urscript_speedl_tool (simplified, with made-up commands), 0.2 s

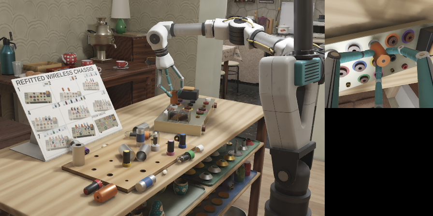R 65 429 1740, 29 93 21, 74 -36 57, 31, tips 0 -18 197, 22 11 199, -20 11 198. Base. Camera 548, 1 28 96, 100 -3 0

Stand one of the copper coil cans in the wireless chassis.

speedl(in_tool([0.000, -0.011, 0.027, -0.01, 0.00, 0.00]), a=5)
rq_move(232)
set_thumb([0.000, 0.000, 0.000])
set_index([0.000, 0.000, 0.000])
set_middle([0.000, 0.000, 0.000])
set_base([0.000, 0.000, 0.00])
